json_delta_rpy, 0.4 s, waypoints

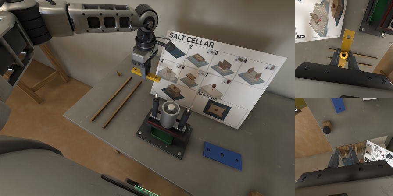R 299 -306 283, -5 -34 -94, 99 -15 0, 29. L 494 172 153, 0 0 -100, -99 15 0, 24. Base. Head 20 52. Camera 111 26 509, 58 21 -79, 34 -94 0

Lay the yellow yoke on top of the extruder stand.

{"right": {"position": {"x": 0.1, "y": 0.2, "z": 0.1}, "rotation": {"roll": 0.0, "pitch": -0.1, "yaw": 0.0}}, "left": {"position": {"x": -81.2, "y": -90.8, "z": 80.4}, "rotation": {"roll": -0.1, "pitch": 0.2, "yaw": 0.0}, "grip": 0.00}, "head": {"pan": -0.1, "tilt": 0.0}}
